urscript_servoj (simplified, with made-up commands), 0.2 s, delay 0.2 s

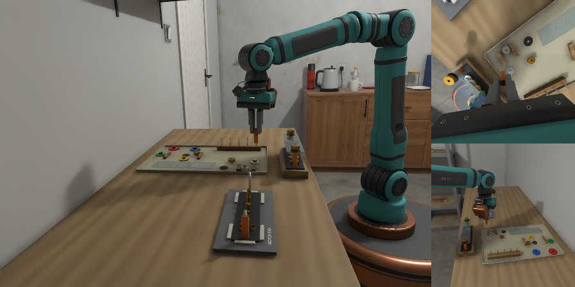R joints -14 0 102 -1 78 143, 640 145 933, 0 -1 -100, 79 -62 1, 12. Camera 871 1058 1160, -10 -96 -27, -99 12 -5
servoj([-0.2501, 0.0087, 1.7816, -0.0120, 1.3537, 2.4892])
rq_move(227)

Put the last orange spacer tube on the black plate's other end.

servoj([-0.3948, 0.1272, 1.6460, 0.0006, 1.3700, 2.6399])
rq_move(254)
